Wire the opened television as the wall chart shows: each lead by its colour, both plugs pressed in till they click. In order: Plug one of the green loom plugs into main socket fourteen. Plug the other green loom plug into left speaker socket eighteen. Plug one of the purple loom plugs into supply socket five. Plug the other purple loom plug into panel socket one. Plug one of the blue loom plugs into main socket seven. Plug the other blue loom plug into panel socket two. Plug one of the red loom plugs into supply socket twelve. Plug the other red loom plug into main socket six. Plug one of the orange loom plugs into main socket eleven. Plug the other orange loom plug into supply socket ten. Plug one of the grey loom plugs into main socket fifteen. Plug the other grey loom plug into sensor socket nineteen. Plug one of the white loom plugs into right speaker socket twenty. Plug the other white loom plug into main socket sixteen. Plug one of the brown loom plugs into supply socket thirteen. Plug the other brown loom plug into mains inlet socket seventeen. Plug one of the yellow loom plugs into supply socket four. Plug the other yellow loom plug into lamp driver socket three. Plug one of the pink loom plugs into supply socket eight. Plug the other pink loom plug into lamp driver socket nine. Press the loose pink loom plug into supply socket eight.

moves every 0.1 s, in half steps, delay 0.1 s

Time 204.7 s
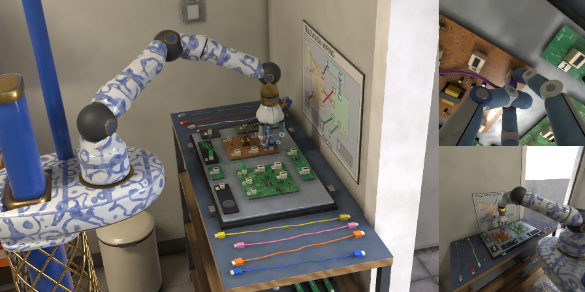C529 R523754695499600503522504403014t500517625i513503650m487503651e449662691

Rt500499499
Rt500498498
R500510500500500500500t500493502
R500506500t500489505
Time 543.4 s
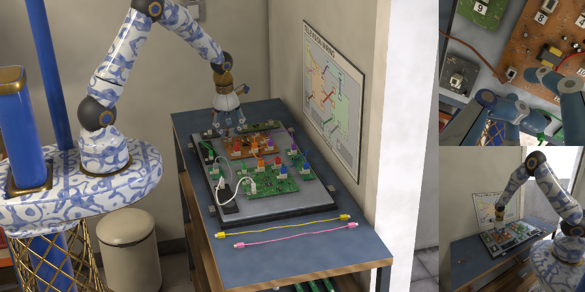C529 R489747714504599510513509401036t500528602i522512647m479512647e438627677

R499494499517518508500
R497494497522522509500
R498496496524524509500
R500496497524522509500
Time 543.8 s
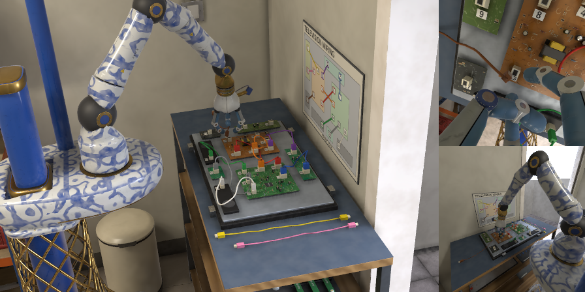C529 R489746713500598522499522402036t500528602i522512647m479512647e440625671

R497496497523522510500
R497498497523522510500e522502450
R498500496524522509500
R498502496524522509500
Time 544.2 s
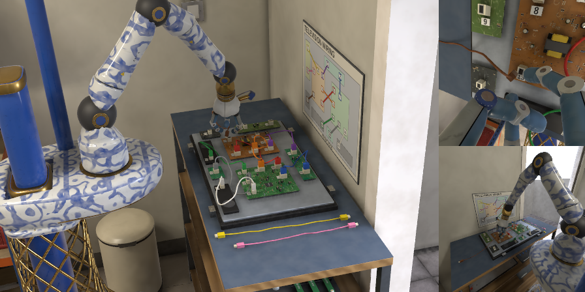C529 R488745713499592540478539411036t500528602i522512647m479512647e445625659

R499502499522520509500
R500500497517516508500
R499500499512512505500
R499500499507506504500
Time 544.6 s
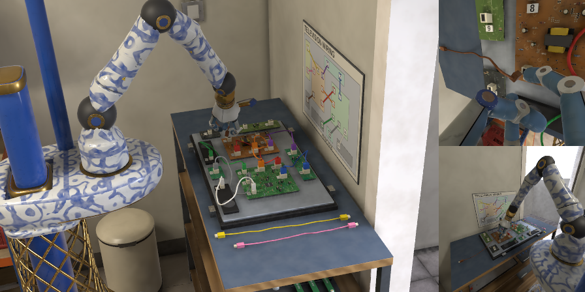C529 R488745713500585553463549421036t500528602i522512647m479512647e448626651

R500500500504502501500
hold
hold
R500506503
